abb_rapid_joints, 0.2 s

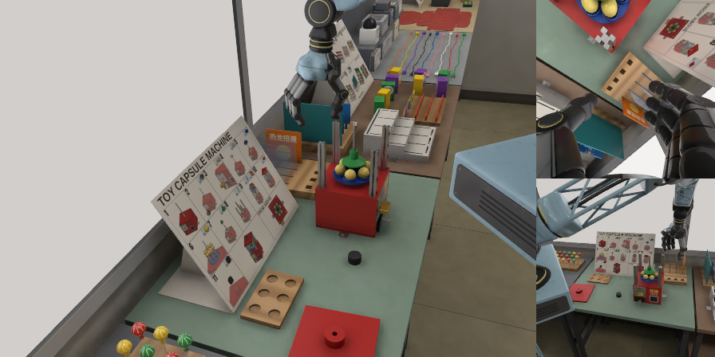R joints 20 64 53 88 -53 53 -39, 801 187 234, 1 11 -99, 8 99 11, 83, tips 0 -60 176, 30 46 178, 0 46 178, -30 47 178. Torso joints 694. Camera -342 672 785, 82 -24 -52, -32 -94 -7
MoveAbsJ [19.9,63.8,52.7,87.6,-52.8,53.2,-38.9], vmax, fine, tool0;
g_MoveTo 82.9;
Set_thumb [0.0,-60.4,175.9];
Set_index [30.3,46.5,177.9];
Set_middle [0.0,45.9,178.1];
Set_ring [-30.3,47.3,178.3];
Set_torso [694.1];

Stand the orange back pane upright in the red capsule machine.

MoveAbsJ [19.5,67.3,54.4,83.2,-53.7,56.0,-47.3], vmax, fine, tool0;
g_MoveTo 64.3;
Set_thumb [0.0,-50.4,175.9];
Set_index [30.3,34.5,177.9];
Set_middle [0.0,33.9,178.1];
Set_ring [-30.3,35.3,178.3];
Set_torso [695.6];
